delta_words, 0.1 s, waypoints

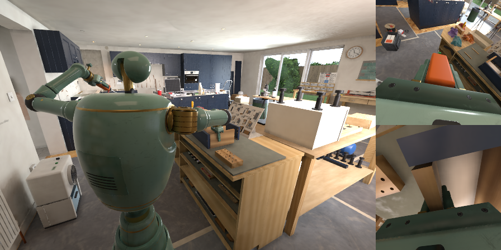R 235 503 1126, 17 98 7, -37 0 93, 18. L -623 91 1193, 24 51 83, 96 0 -28, 42. Base. Camera 1431, 0 32 95, 100 1 0

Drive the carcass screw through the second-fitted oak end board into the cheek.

R left 1 down 3 away 2 ccw 2 tipleft 1 close 17 L left 1 near 1 tipaway 0 close 10 B500500500
